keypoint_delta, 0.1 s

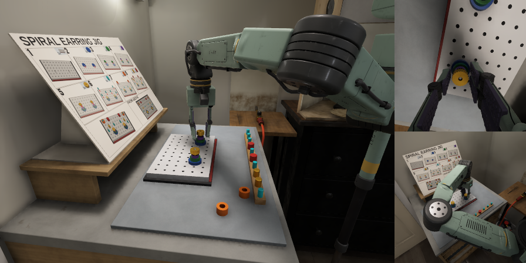R 8 271 658, 0 100 0, -99 0 -12, 34. Base. Camera 345, 0 38 92, 100 1 0

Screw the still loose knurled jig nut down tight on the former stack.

R500500500500500501500500499 B500500500
